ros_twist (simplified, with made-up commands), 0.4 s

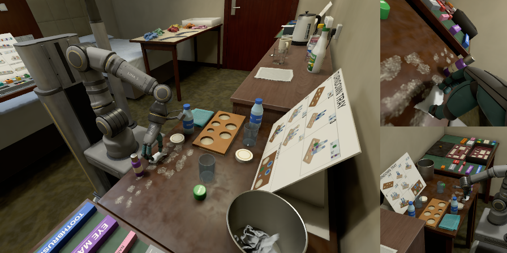R 308 -35 20, 1 0 -100, -5 -100 0, 34, tips 13 16 104, 18 62 105, 3 63 105. Base. Camera 687 -379 481, -44 69 -58, 86 50 -7

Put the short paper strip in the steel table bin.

twist: {linear: {x: 0.001, y: 0.000, z: -0.006}, angular: {x: 0.01, y: 0.01, z: 0.00}}
gripper: {position: 0.034}
thumb: {thumb_x: 0.000, thumb_y: 0.000, thumb_z: 0.000}
index: {index_x: 0.000, index_y: 0.000, index_z: 0.000}
middle: {middle_x: 0.000, middle_y: 0.000, middle_z: 0.000}
cmd_vel: {linear: {x: 0.000, y: 0.000}, angular: {z: 0.000}}
